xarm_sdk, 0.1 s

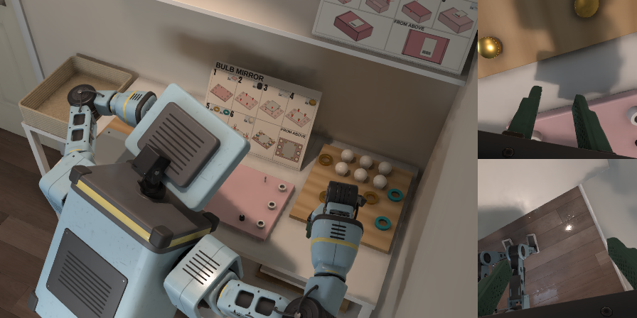R 365 -432 268, 0 0 -100, 0 -100 0, 110. L 427 210 88, 2 0 -100, 96 -27 2, 36. Base. Camera -417 -737 1470, 53 42 -74, 64 -77 2
right.set_servo_cartesian([364.9, -432.5, 267.7, -179.9, -0.1, -0.1])
right.set_gripper_position(850)
left.set_servo_cartesian([427.1, 210.4, 87.5, 179.0, -0.2, 74.2])
left.set_gripper_position(281)
base.move(0.0, 0.0, 0.0)

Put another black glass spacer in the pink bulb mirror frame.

right.set_servo_cartesian([364.8, -432.4, 267.7, -180.0, 0.0, -0.1])
left.set_servo_cartesian([427.7, 270.4, 87.5, 179.0, -0.2, 85.7])
base.move(0.0, -0.1, 0.0)
